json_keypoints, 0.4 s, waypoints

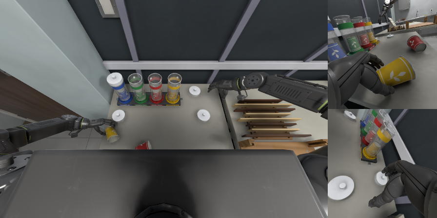R 477 -302 123, 0 0 -100, 62 78 0, 75, tips 13 -5 104, 18 83 105, 3 83 105, -11 83 102, -23 83 88. L 304 340 -15, -32 -47 -82, -56 79 -24, 60, tips 13 -3 104, 18 -75 105, 4 -76 105, -10 -76 102, -23 -77 91. Base. Head 0 63. Camera 116 0 649, 45 0 -89, 0 -100 0
{"right": {"points": [477.1, -302.1, 242.6, 447.7, -339.4, 122.6, 506.9, -265.4, 122.5], "thumb": [12.6, -4.6, 104.1], "index": [17.8, 82.9, 105.1], "middle": [3.2, 82.7, 105.0], "ring": [-10.6, 83.2, 102.1], "little": [-23.3, 83.0, 88.4]}, "left": {"points": [341.8, 396.4, 83.9, 281.2, 371.5, -24.3, 325.9, 308.3, -5.5], "thumb": [13.0, -3.2, 104.5], "index": [17.8, -75.0, 105.1], "middle": [3.5, -76.0, 105.1], "ring": [-10.3, -76.2, 101.9], "little": [-23.2, -76.7, 91.1]}, "base": [0.0, 0.0, 0.000], "head": [-0.001, 1.100]}

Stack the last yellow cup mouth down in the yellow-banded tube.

{"right": {"points": [477.1, -302.2, 242.5, 447.6, -339.5, 122.6, 506.9, -265.4, 122.5], "index": [17.8, 83.0, 105.1], "middle": [3.3, 82.9, 105.0], "ring": [-10.6, 83.4, 102.0]}, "left": {"points": [340.3, 395.0, 77.2, 284.2, 364.2, -29.2, 320.0, 313.6, -14.4], "thumb": [13.1, -10.0, 104.5], "index": [17.8, -65.0, 105.0], "middle": [3.6, -67.6, 105.2], "ring": [-10.3, -67.9, 101.9], "little": [-23.1, -69.2, 91.5]}, "head": [-0.001, 1.098]}
